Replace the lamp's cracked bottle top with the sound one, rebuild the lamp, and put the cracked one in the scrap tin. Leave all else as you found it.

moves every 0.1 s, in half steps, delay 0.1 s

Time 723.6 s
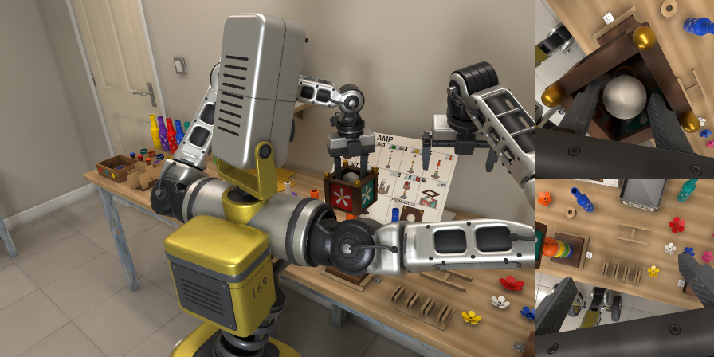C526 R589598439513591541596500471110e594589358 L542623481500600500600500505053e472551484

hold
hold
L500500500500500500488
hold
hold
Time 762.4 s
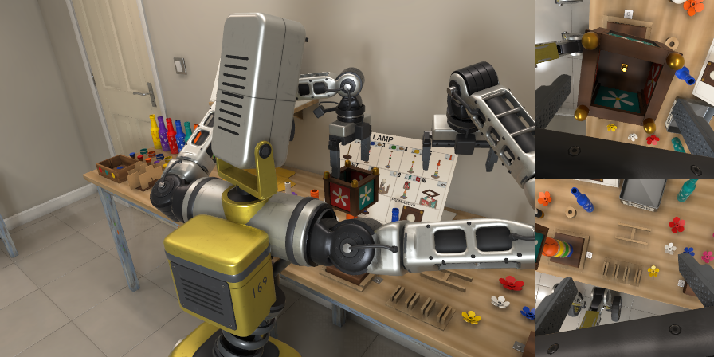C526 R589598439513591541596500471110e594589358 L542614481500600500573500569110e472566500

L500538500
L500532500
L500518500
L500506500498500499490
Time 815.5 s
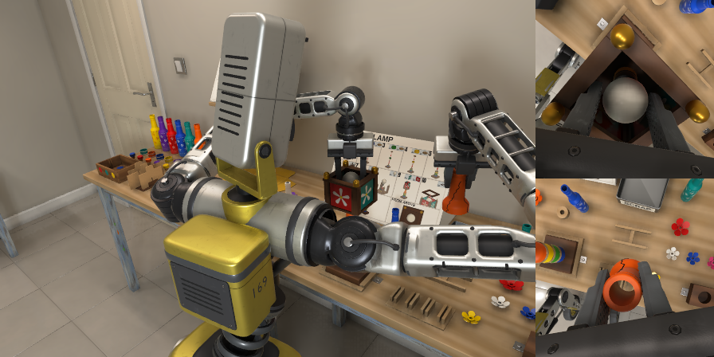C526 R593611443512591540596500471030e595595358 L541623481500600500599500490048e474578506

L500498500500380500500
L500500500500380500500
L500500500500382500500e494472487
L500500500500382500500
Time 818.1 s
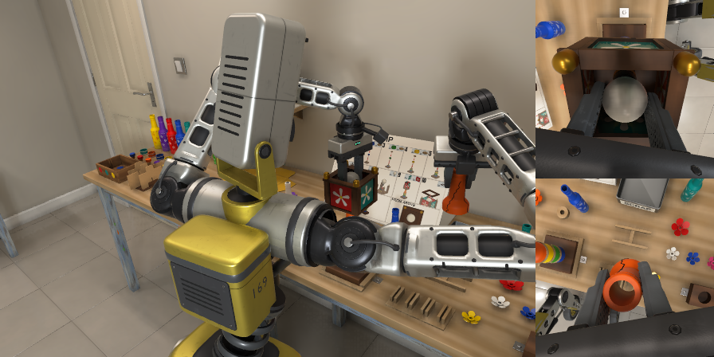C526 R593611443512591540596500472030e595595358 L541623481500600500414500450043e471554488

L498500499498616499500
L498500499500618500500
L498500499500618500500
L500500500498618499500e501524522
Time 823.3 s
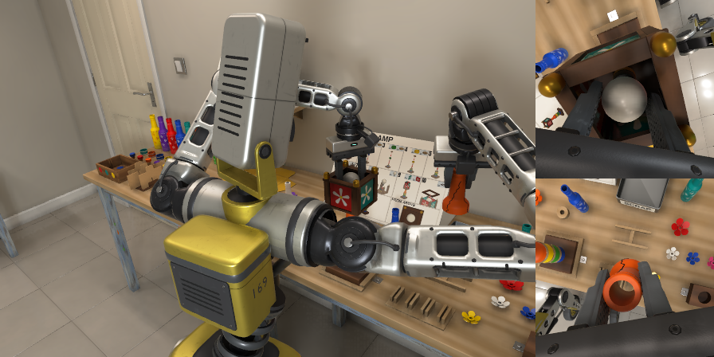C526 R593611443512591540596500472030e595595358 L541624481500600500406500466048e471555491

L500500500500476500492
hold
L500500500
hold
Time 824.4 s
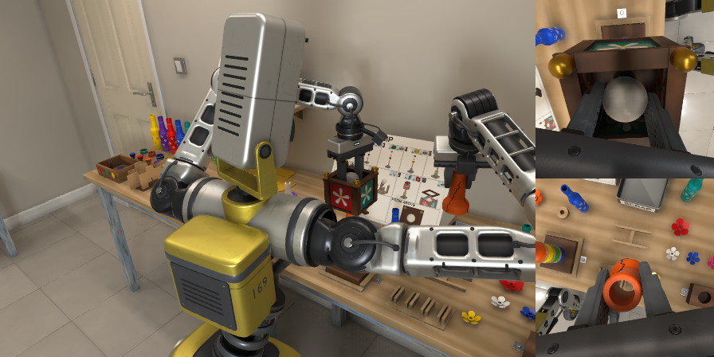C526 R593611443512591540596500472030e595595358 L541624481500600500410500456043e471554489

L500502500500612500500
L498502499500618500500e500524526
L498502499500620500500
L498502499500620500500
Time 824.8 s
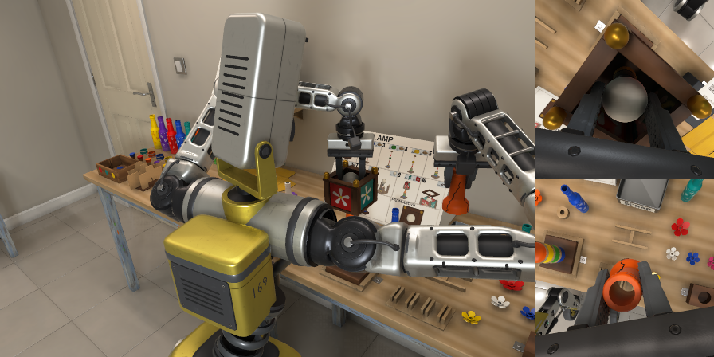C526 R593611443512591540596500472030e595595358 L541624481500600500408500539043e471560496

L498502499500618500500
L498502499500618500500
L498502499499620502500
L497502501499620502500e502526515
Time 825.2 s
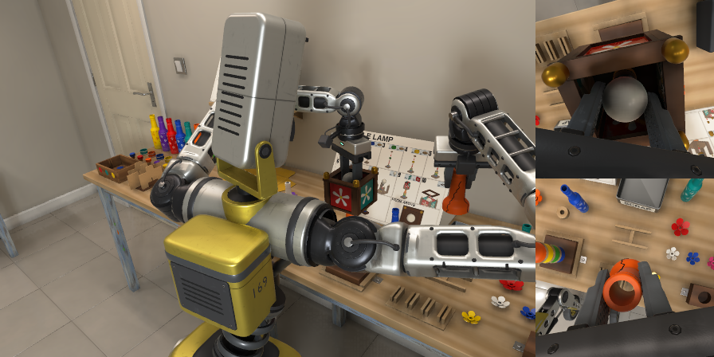C526 R593611443512591540596500472030e595595358 L542624481500600501472499596043e472566501

L497502501497620501500
L497502501500620500500
L498502499500618500500
L499502502499618502500
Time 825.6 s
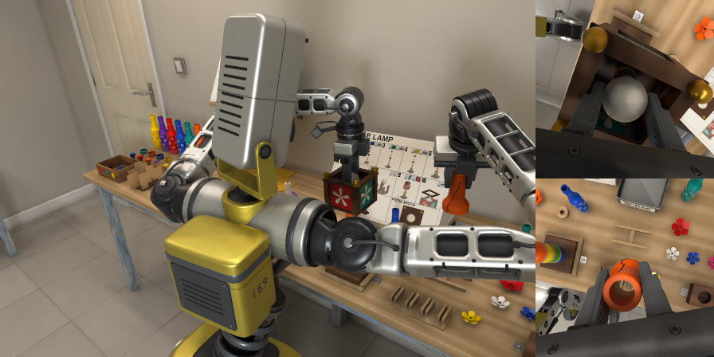C526 R593611443512591540596500471030e595595358 L541624481501600501558499581043e473572504

L499502502499614502500e505518508
L499502502500584500500
L499500502500550500500
L499500502499534502500
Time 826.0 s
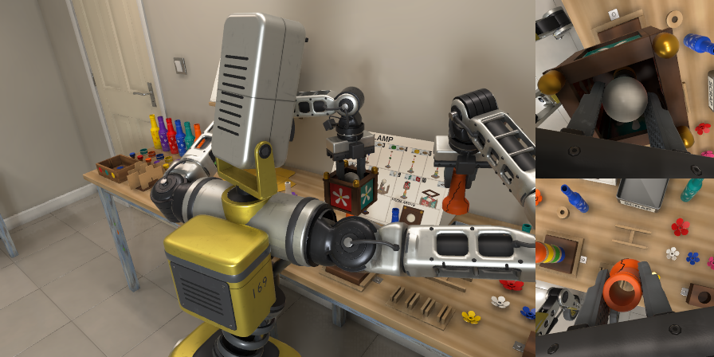C526 R592611443512591540596500472030e595595358 L541624481501600500597499524043e474576506

L499500502500532500500
L499500502500534500500
L499500502500532500500
L499500502502524501500
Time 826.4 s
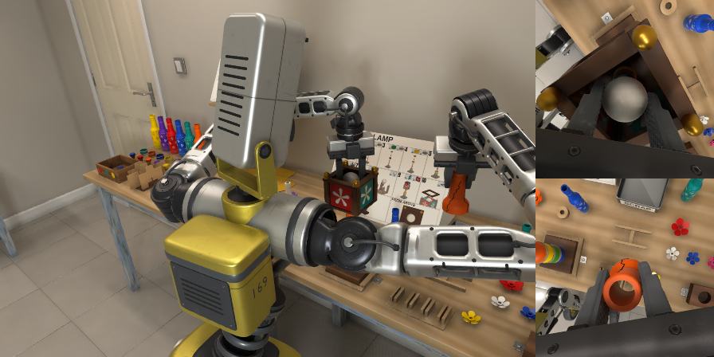C526 R593611443512591540596500472030e595595358 L541624481500600500600500500043e474578506

L499500502502516501500
L500500500500498500500
hold
hold
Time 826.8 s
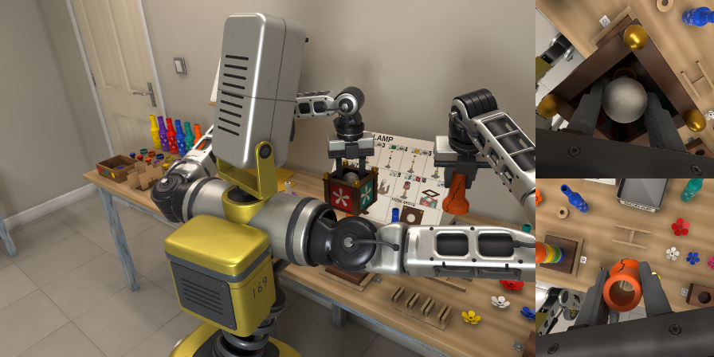C526 R593611443512591540596500471030e595595358 L541624481500600500600500494043e474578507

hold
hold
R511510516500504500500 L500500500500506500500
R525520536500510500500 L500500500500512500500
R536530555500516500500 L500500500498514499500
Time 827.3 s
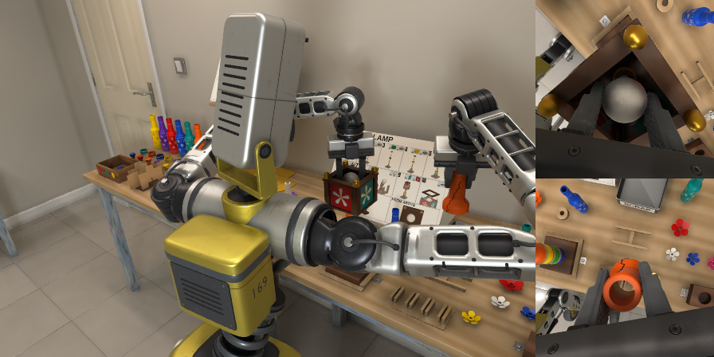C526 R593611444513591540596500470030e595594358 L541624481500600500600500493043e474578507

R545536568500518500500 L498500499498514499500
R550540576500520500500 L498500499500512500500
R551542577501520498500e510472560 L498500499500508500510
R550542576501520498500e508474564 L498500499500506500505
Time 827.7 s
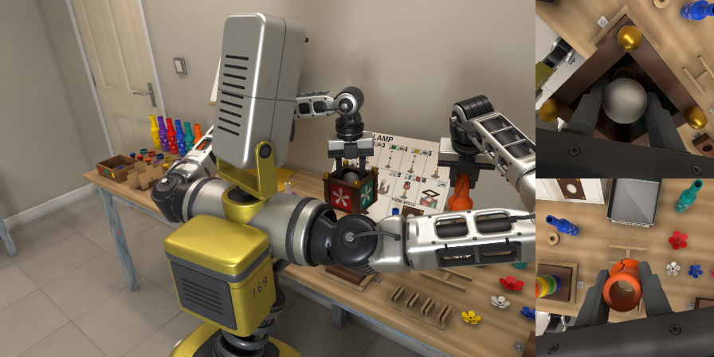C526 R603619458517591538591500458030e598589368 L541624481501600500599499486043e474579507

R550540576501522498500e506480570 L498496499
R551542577503522499500e503484575 L500478500
R550542576503520499500 L502458501
R549542573501520498500 L500442500
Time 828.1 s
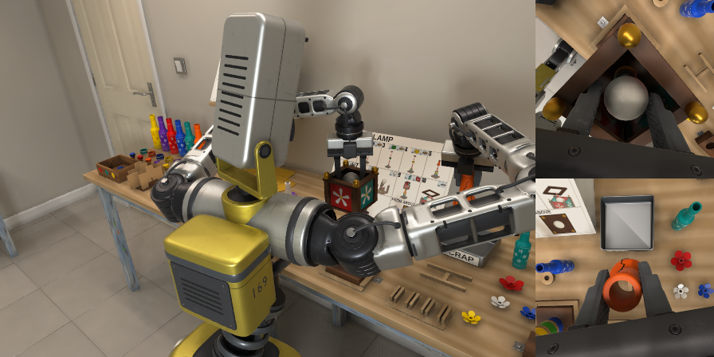C526 R614629474523591535583500444030e599584384 L541622481501600500599499484048e474578507

R547544572500520500500 L498434499
R544554565500516500500 L491428504500498500500e495460481
R537564554501510498500 L479426508500496500500e478448482
R531574541503506499500 L449446518500492500500e451458503
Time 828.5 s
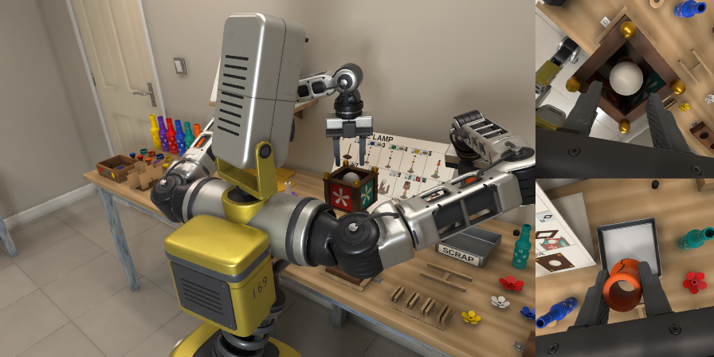C526 R625639490528591531575500434030e599586401 L541608481501600500599499484048e474571503

R526578530 L422472527500490500540e424474524
R520568522 L408486535500488500540e409486533
R512548515 L405490533499488502540e407494532
R506524506 L403490532499488502500e405490521
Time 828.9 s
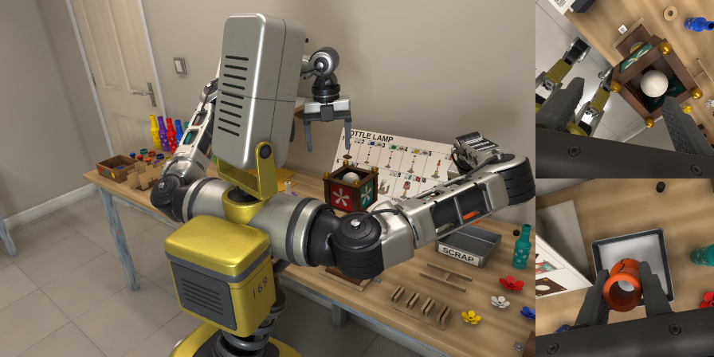C526 R631655497529591531573500432030e598593410 L526600487501600500600499491088e459564507

L407492532499488502500e404488511
L426492525500490500500e424496505
L449496518502492501500e450502504
L476498509
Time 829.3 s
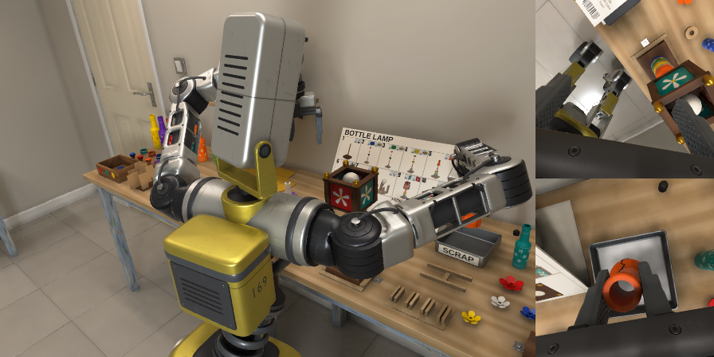C526 R632658497529591531573500432030e598594412 L507598494501600500600499500109e439563510

L492498502
hold
L500500500
R500504500
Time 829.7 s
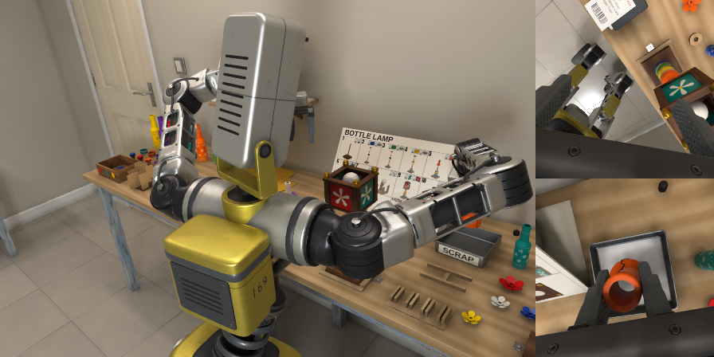C526 R632658497529591531573500432030e598594412 L503597495500600500600500502109e436563511

R500524500
R501546503
R501566503
R500574500
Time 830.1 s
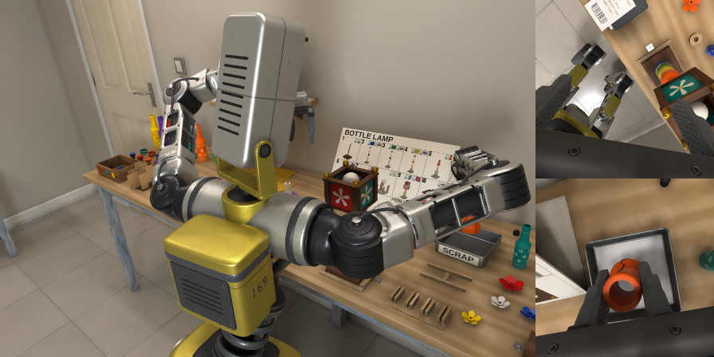C526 R632665498529591531573500432030e598597413 L503597495500600500600500502109e436563511

R501562498
R500542500
R500528500
R500520500
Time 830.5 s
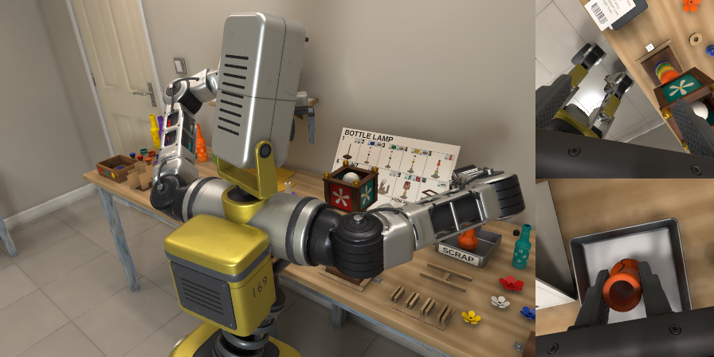C526 R632678498529591531573500432030e598603415 L503597495500600500600500502109e436563511

R500510500
hold
hold
R498500499498500499528
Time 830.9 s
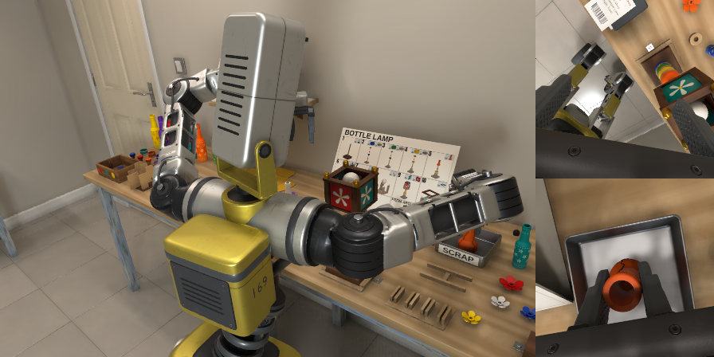C526 R632680498529591531573500432030e598604415 L503597495500600500600500502109e436563511

hold
R499500502
hold
R498496499
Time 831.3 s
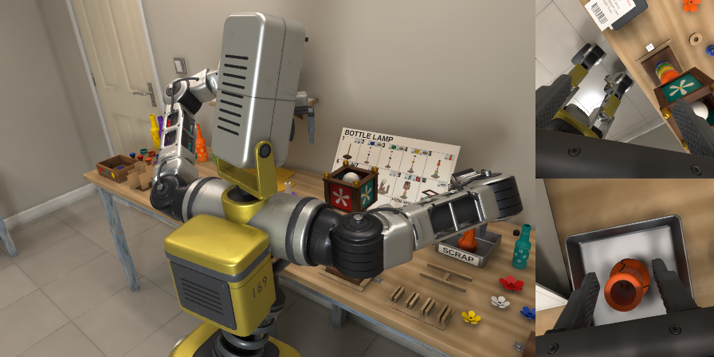C526 R632680498529591530573499432058e598604416 L503597495500600500600500502109e436563511

R494480491
R488458485
R480434478
R474418470e508446453
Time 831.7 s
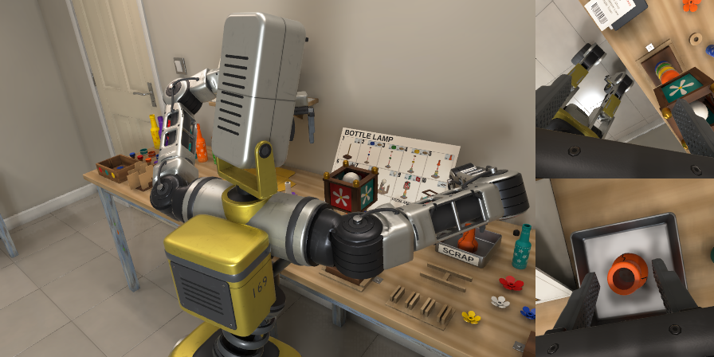C526 R630673496529591530573499432058e599601413 L503597495500600500600500502109e436563511

R467416463
R459422456
R454430448
R450434443499500502540
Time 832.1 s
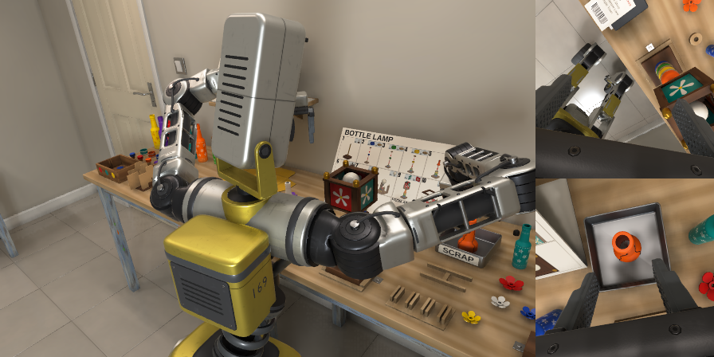C526 R622655487529590531573499432058e600591402 L503597495500600500600500502109e436563511

R448438444499500502540
R451442446500500500540
R461454457500500500519
R472468469
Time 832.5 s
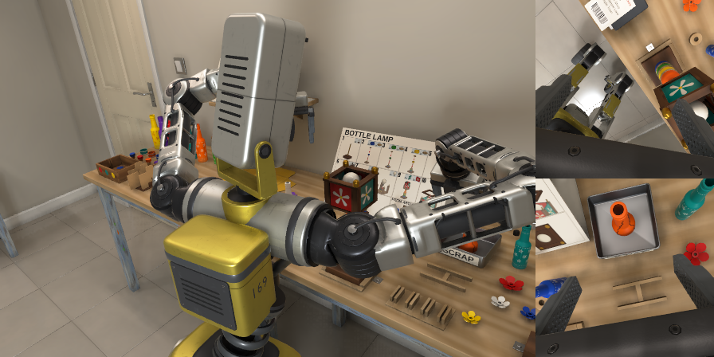C526 R611642475530590531573500432110e600587388 L503597495500600500600500502109e436563511

R486484484
R496496495
hold
hold
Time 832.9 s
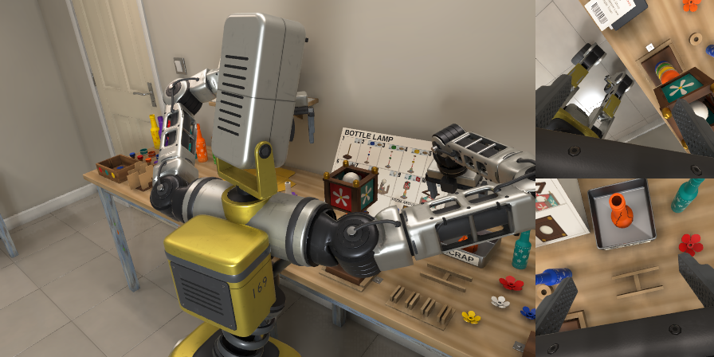C526 R608639472529591531573500432110e600586384 L503597495500600500600500502109e436563511

hold
hold
hold
hold
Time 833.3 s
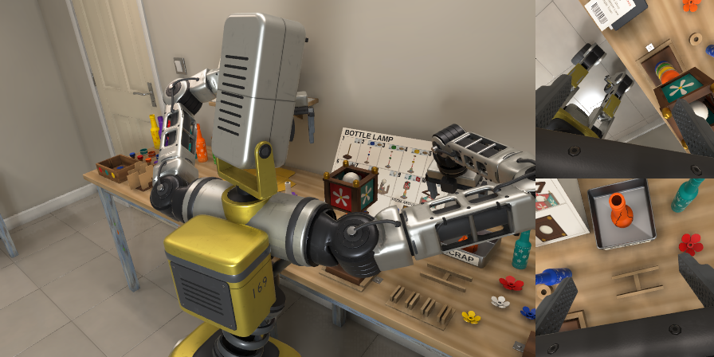C526 R608639472529591531573500432110e600586384 L503597495500600500600500502109e436563511

hold
hold
hold
hold
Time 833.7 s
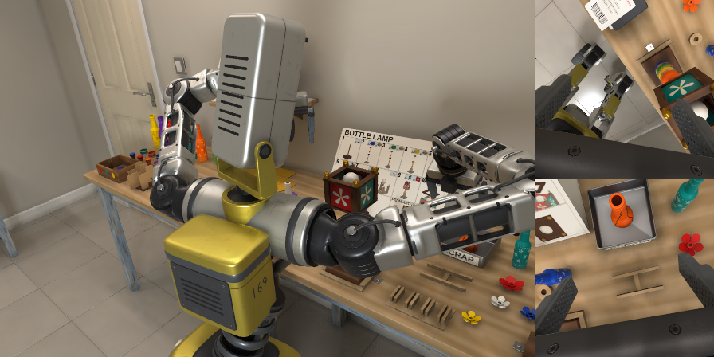C526 R608639472529591531573500432110e600586384 L503597495500600500600500502109e436563511

done
